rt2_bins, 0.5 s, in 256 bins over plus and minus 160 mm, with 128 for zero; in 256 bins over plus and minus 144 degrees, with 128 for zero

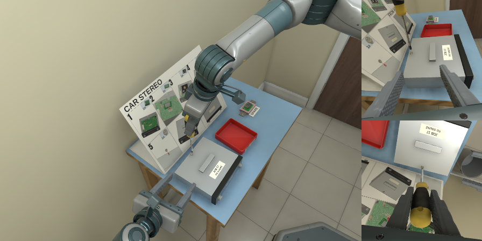R 677 38 218, 24 5 -97, -9 100 3, 32. L 639 168 103, 10 -88 -47, -99 -11 0, 70. Base. Camera 406 423 815, 40 -50 -77, -82 -56 -7

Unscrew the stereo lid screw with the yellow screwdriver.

0 131 132 130 128 128 73 210 128 128 128 128 128 128 115 128 128 128
